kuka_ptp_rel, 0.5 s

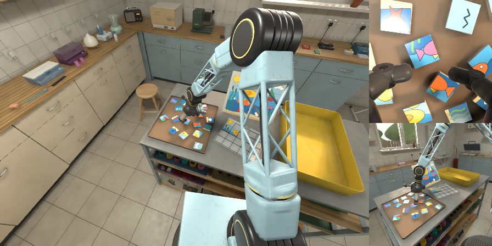R joints -12 40 12 109 -14 18 79, 696 273 56, 20 14 -97, 70 -71 4, 49, tips 0 -37 159, 30 124 157, 0 35 161, -30 120 161. Torso joints 579. Base. Camera 15 213 845, 62 9 -78, 14 -99 0

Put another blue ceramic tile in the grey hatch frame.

PTP_REL {A1 -10.81, A2 4.29, A3 -5.08, A4 -7.70, A5 2.84, A6 2.25, A7 8.64}
GRIP(49.6)
